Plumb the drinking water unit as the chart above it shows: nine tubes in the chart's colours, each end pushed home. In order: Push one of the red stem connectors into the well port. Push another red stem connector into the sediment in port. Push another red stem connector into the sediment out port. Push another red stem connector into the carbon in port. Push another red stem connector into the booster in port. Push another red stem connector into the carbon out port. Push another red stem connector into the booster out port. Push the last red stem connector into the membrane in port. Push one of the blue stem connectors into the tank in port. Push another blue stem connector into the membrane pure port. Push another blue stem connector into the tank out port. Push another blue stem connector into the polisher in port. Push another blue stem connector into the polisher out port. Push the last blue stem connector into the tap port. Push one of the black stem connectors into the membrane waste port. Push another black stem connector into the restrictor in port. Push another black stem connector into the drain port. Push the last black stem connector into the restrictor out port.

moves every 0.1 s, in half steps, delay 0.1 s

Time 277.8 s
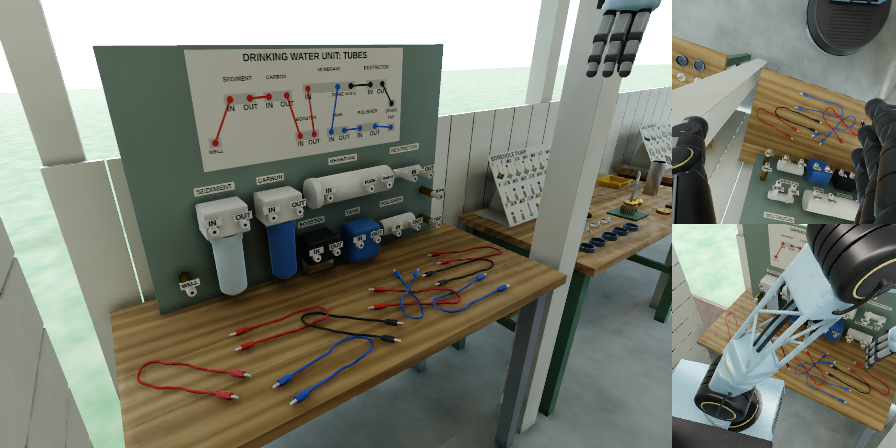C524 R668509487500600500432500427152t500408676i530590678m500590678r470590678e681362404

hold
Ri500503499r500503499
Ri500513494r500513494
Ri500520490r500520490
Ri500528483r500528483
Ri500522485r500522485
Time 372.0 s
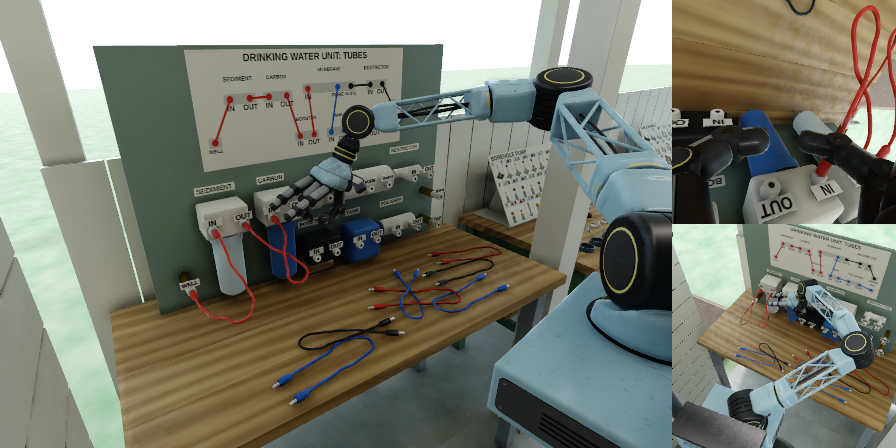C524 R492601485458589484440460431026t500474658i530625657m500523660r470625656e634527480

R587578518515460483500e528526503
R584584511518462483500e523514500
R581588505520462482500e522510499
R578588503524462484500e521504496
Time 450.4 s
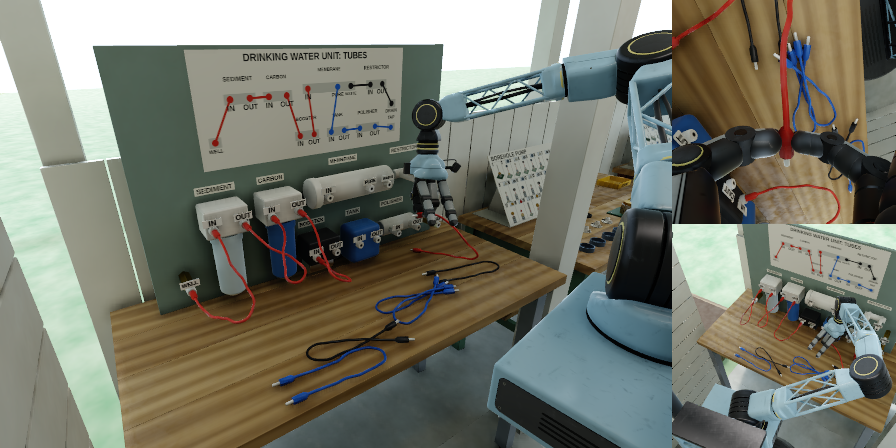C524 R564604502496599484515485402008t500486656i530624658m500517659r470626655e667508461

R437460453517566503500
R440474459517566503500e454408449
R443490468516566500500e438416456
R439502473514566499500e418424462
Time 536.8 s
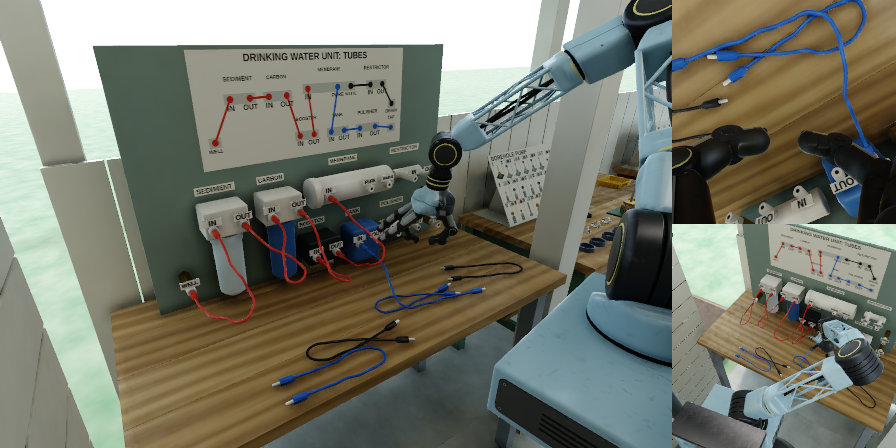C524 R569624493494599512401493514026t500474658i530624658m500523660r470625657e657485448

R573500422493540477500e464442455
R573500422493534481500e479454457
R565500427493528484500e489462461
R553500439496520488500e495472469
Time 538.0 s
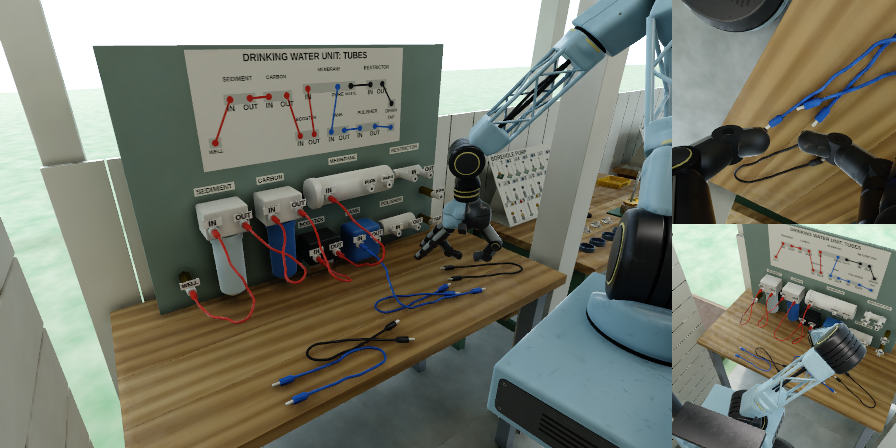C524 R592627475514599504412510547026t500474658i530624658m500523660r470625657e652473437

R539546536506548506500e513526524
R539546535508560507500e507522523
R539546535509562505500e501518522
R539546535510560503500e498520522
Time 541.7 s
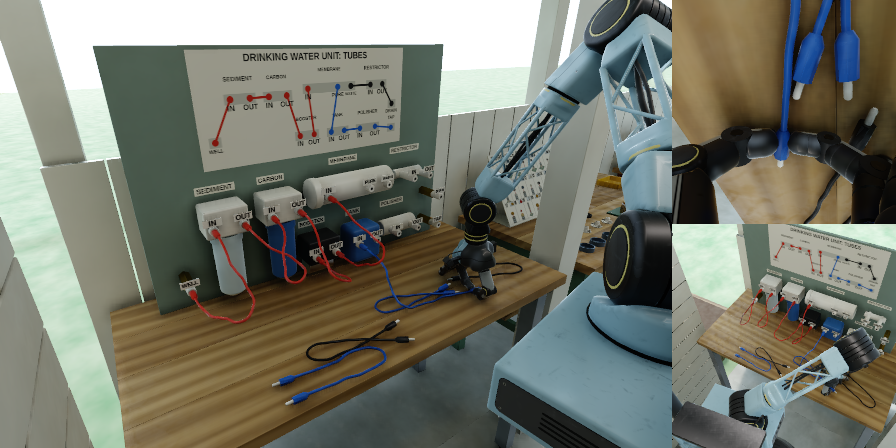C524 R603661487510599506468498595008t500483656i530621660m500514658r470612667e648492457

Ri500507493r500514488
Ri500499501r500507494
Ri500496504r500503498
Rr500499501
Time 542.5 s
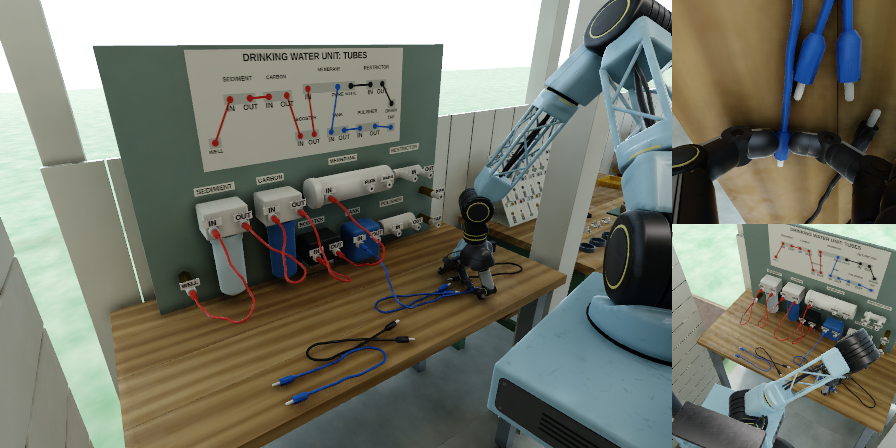C524 R603661487511599504468500595008t500483656i530625657m500514658r470624658e649493458

R495448501500494500500e508466467
R478422510502480501500e508452456
R458416519505464503500e505456456
R438422528507450504500e500464465
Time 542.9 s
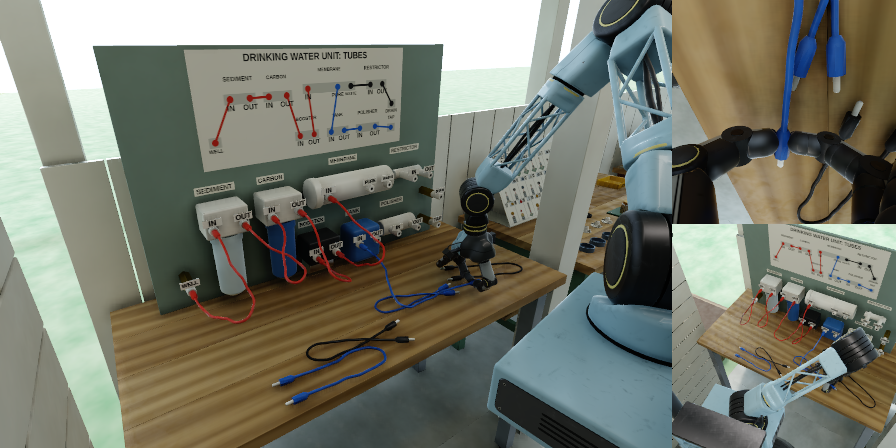C524 R600650488510599506460499591007t500483656i530625657m500513658r470623658e650485450

R426430533509438505500e503478476
R421436538509432505500e511490486
R420436540508432507500e522498490
R422434539505432510500e534508495
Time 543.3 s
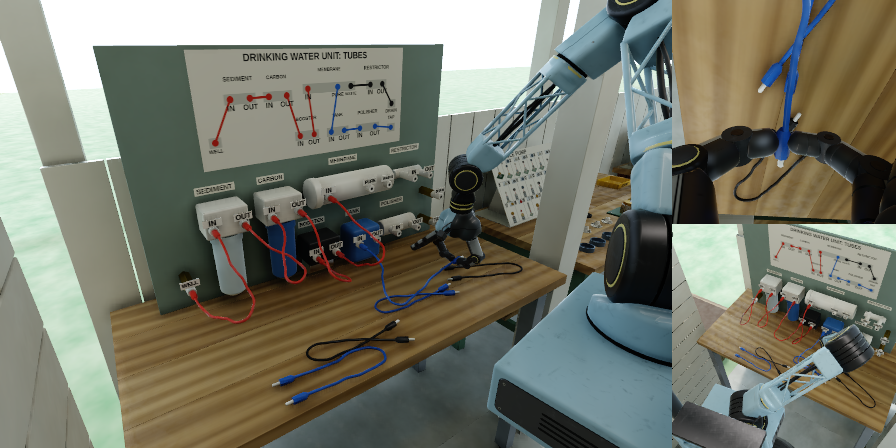C524 R585636495502599514425492565007t500483656i530625657m500513658r470623658e652482446

R422432537505432510500e545518499
R422430537504430512500
R423428535503430514500
R424426533502432513500e556560527
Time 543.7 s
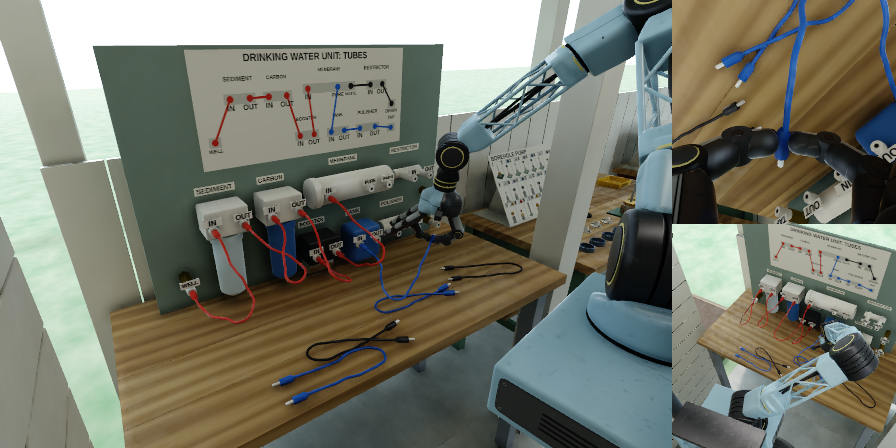C524 R571623502490598516405486528007t500483656i530625657m500513658r470623658e658485447

R425424532502432513500
R422426532499432513500
R425426532497434512500
R428434534495440511500e497582559
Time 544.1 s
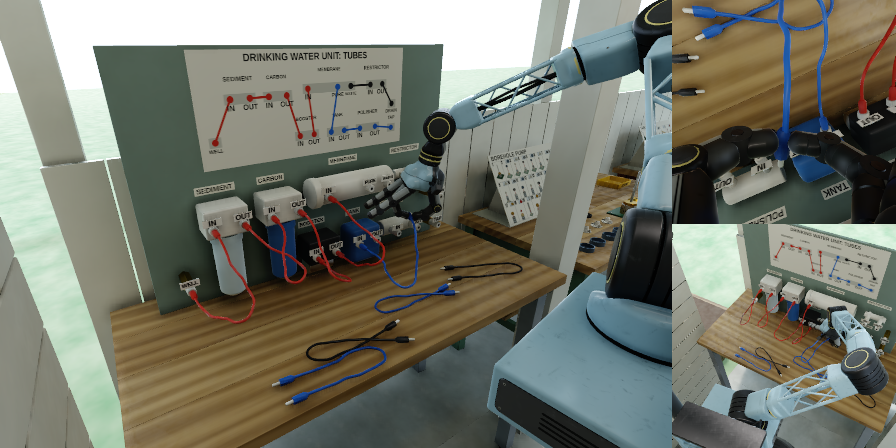C524 R553606509474596506406476475007t500483656i530625657m500513658r470623658e667501456

R432444538497448510500e478576559
R444464543496466507500e467558550
R457482540498482503500e461536537
R477496526
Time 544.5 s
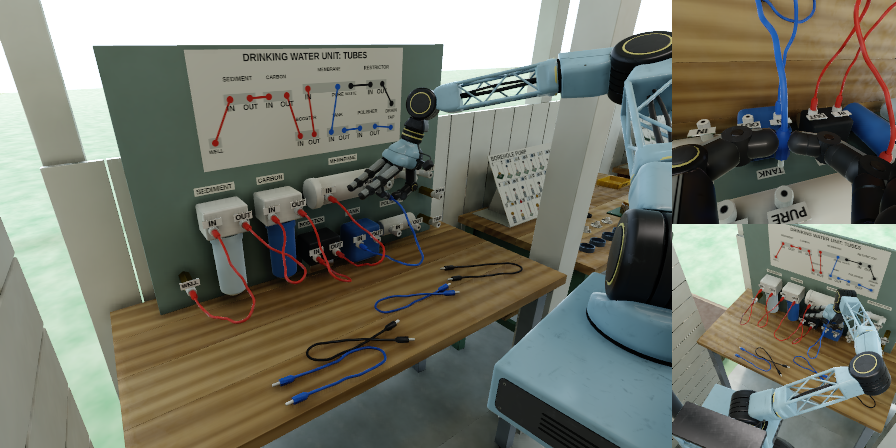C524 R541596515469595496419471448007t500483656i530625657m500513658r470623658e663511464

R489500510
hold
hold
hold
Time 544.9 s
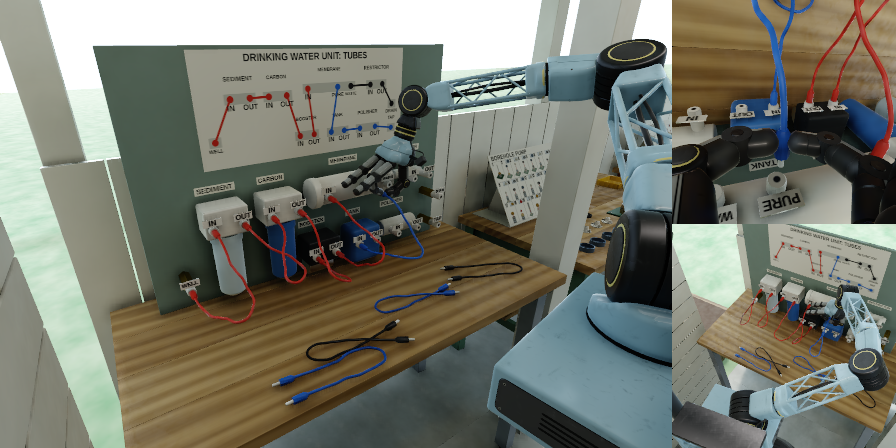C524 R538595519468595495421470446007t500483656i530625657m500513658r470623658e660513467

hold
hold
R503500499
hold
R502498501
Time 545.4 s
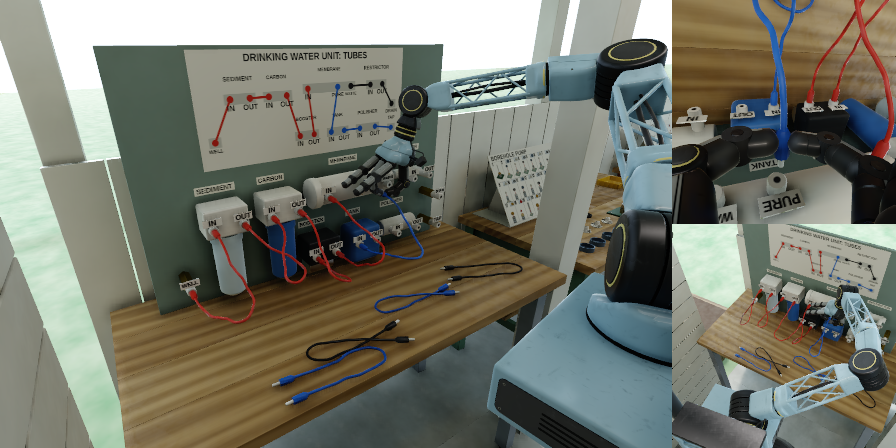C524 R538595519468595495421471447007t500483656i530625657m500513658r470623658e660513467

hold
hold
R503500499
R500500504497500501500
R492500516490500501500
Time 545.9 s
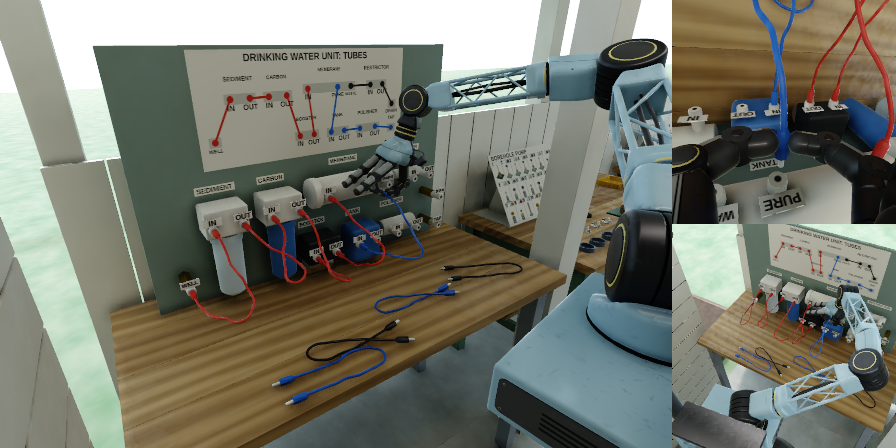C524 R539595519468595495421471447007t500483656i530625657m500513658r470623658e660514467

R485500524487500502500
R484502526490500501500
R487498518
R490498513
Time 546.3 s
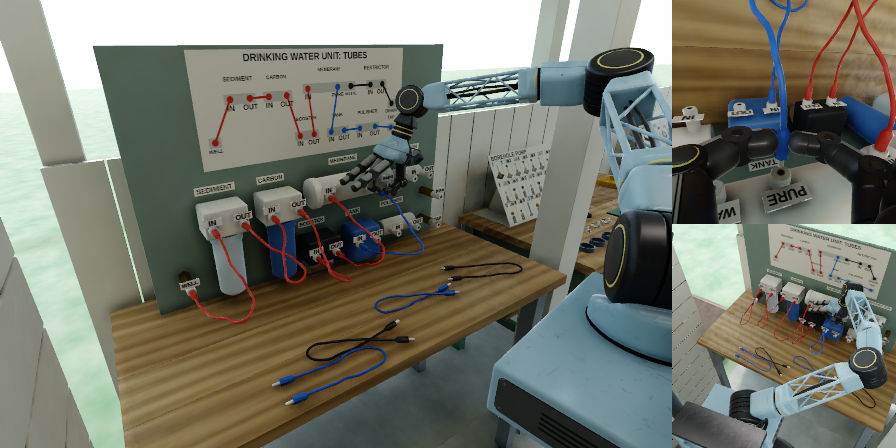C524 R537595523467594489421466449007t500483656i530625657m500513658r470623658e657517470

R491500511
hold
hold
hold
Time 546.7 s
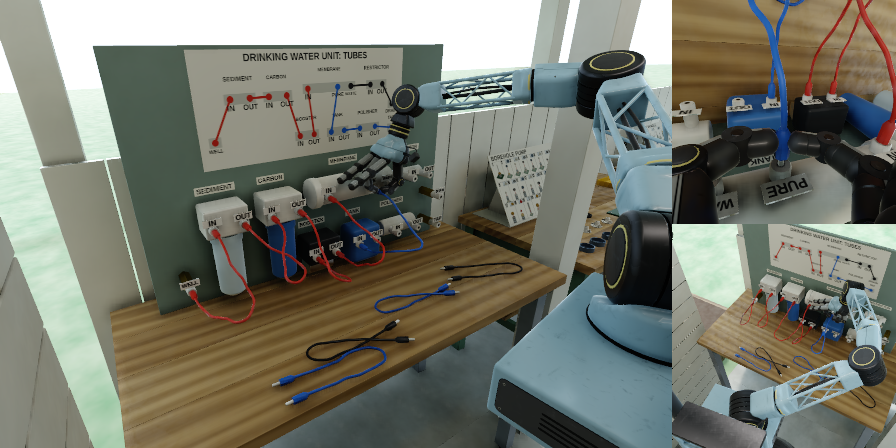C524 R535595525468594488421466449007t500483656i530625657m500513658r470624658e654518471

R497500505
R494498510
R490498513
R491500515
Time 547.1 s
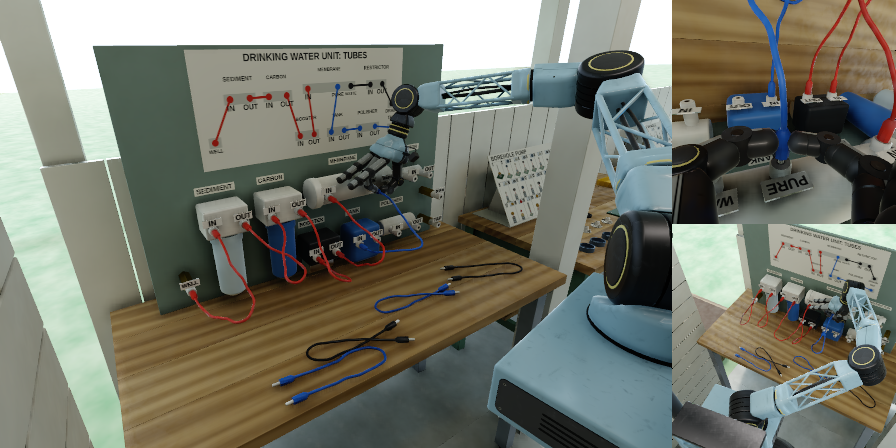C524 R534595526468594488421466449007t500483656i530625657m500513658r470624658e653519472

R491500515e489514510
R490500517e489514510
Re489508507
R492500509
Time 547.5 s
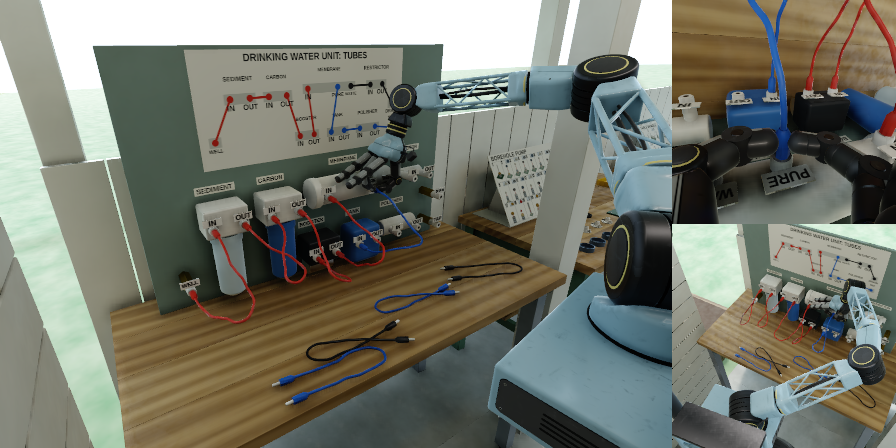C524 R533595528468594488421466449007t500483656i530625657m500514658r470624658e652520473

hold
hold
R497500501
R500500496
R500500496
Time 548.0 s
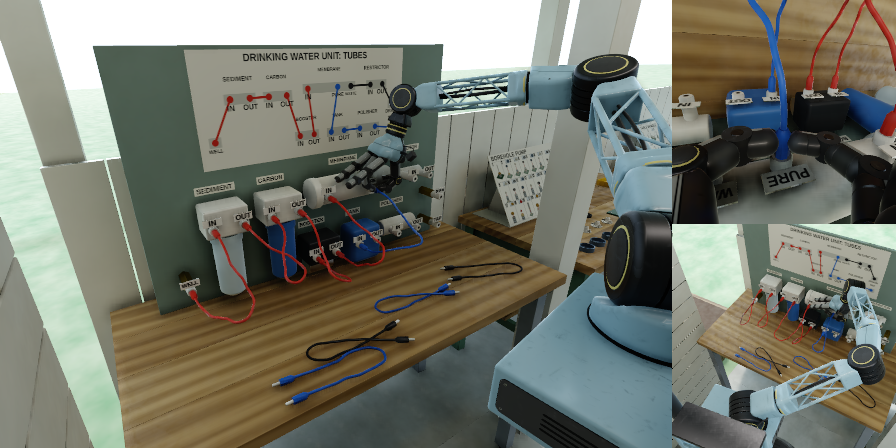C524 R533595528467594489421466449007t500483656i530625657m500514658r470624658e652520472

R500500496
hold
R501500498
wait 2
Rt500507496m500487493r500502499
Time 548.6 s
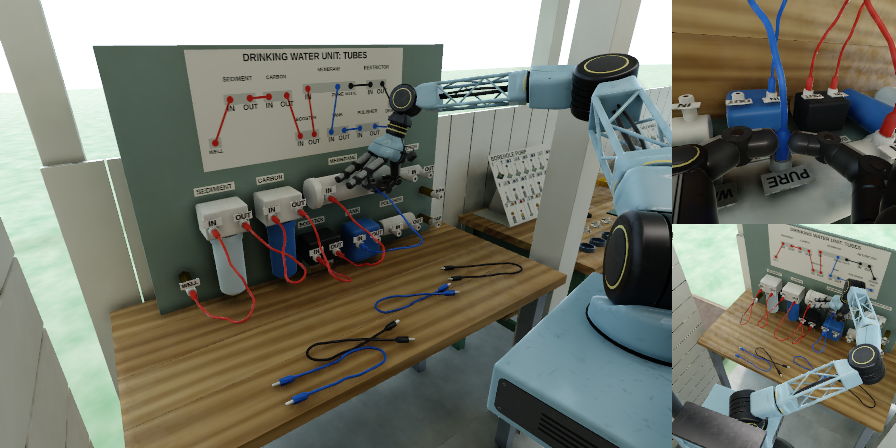C524 R533595528467594488421466449007t500483656i530625657m500513658r470624658e652520472

Rt500499500m500499500r500501500
Rm500500501
Rm500501500r500499501
Rt500500499
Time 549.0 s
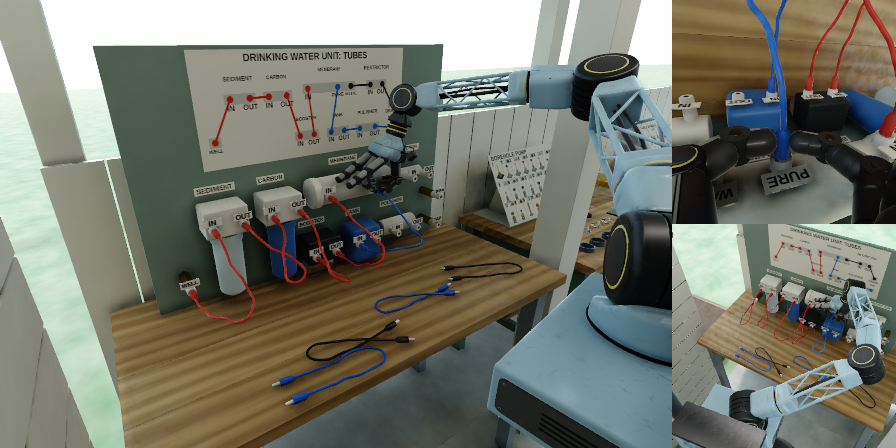C524 R534595527468594488421466449010t500481657i530625657m500515659r470621660e652520472

Rt500499499m500501499
Rt500495500m500505499
R499500497t500492501m500508500r500501499
Rm500508501r500501499
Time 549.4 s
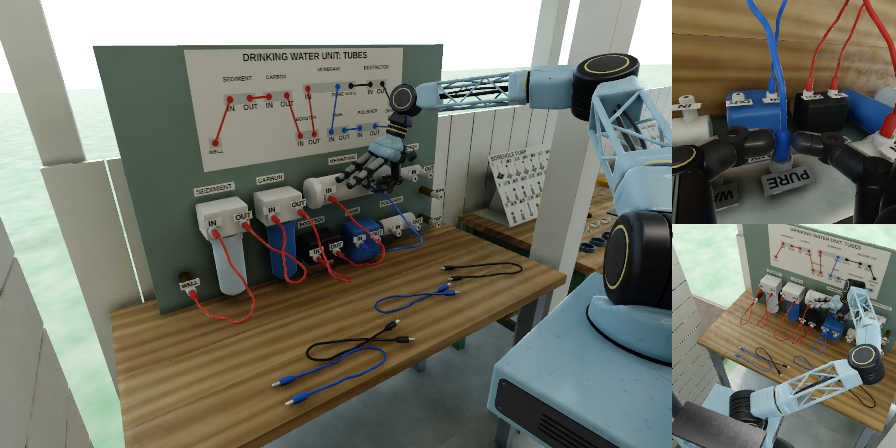C524 R534595527468594488421466449019t500477656i530625657m500519658r470623658e652520472

Rt500497501m500504501
Rm500501501
Rt500500501r500502498
hold
Ri500500499r500503497
hold
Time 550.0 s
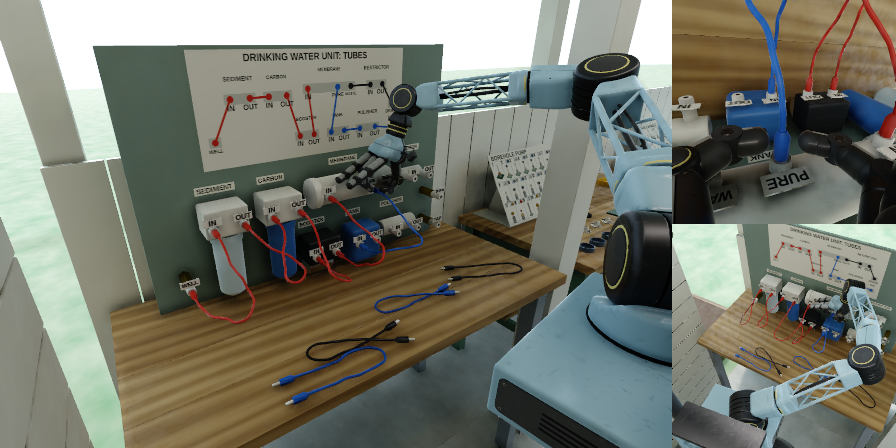C524 R534595527468594488421466449026t500474658i530625657m500523660r470622659e652520472

Ri500501499
Ri500505496
R502498497i500505496
R517484484500502500500i500502498
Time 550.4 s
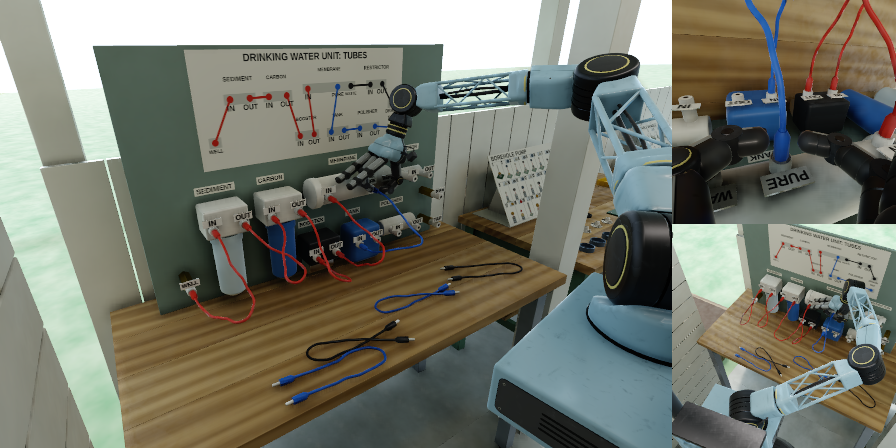C524 R534595527468594488421466449026t500474658i530624658m500523660r470622659e652520472

R534470467500506500500
R552474445501520498500i500500499e562450451
R560492429500534496500e570432435
R562514416500548493500i500504496e561416422
